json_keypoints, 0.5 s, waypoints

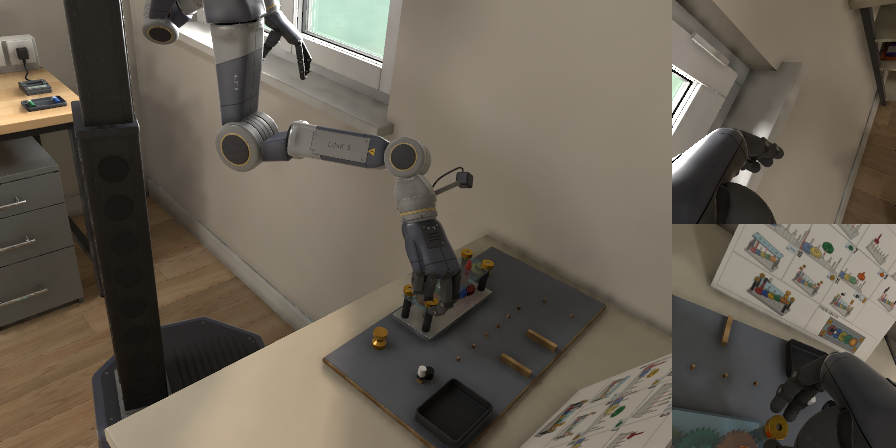R 323 -566 90, 0 0 -100, -1 -100 0, 23, tips 15 28 124, 24 66 125, 6 66 125, -9 40 65, -22 40 58. L 314 178 253, -16 6 -98, -93 34 17, 96, tips 15 12 123, 21 -106 124, 4 -106 125, -13 -107 122, -28 -104 102. Base. Camera -163 -1142 671, 39 76 -53, 91 -41 8
{"right": {"points": [322.5, -565.9, 209.9, 322.9, -544.8, 89.9, 322.5, -587.8, 90.0], "thumb": [15.1, 28.0, 123.8], "index": [23.9, 65.7, 125.1], "middle": [6.1, 66.3, 125.1], "ring": [-9.5, 40.4, 65.0], "little": [-21.8, 39.9, 58.1]}, "left": {"points": [334.1, 170.7, 370.9, 260.7, 197.3, 262.8, 368.1, 158.1, 242.6], "thumb": [15.0, 12.1, 123.1], "index": [21.1, -105.7, 124.2], "middle": [4.0, -106.2, 125.3], "ring": [-12.5, -106.9, 121.6], "little": [-28.1, -104.4, 102.2]}, "base": [0.0, 0.0, 0.000]}

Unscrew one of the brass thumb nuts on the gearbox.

{"right": {"points": [323.5, -565.9, 210.5, 321.8, -548.0, 90.5, 323.7, -583.4, 90.4], "thumb": [15.1, 33.4, 123.3], "index": [23.0, 61.3, 124.7], "middle": [6.1, 61.0, 124.7], "ring": [-9.5, 40.5, 65.7], "little": [-21.2, 39.4, 59.0]}, "left": {"points": [334.2, 170.6, 370.8, 260.9, 197.3, 262.8, 368.2, 158.1, 242.6]}}
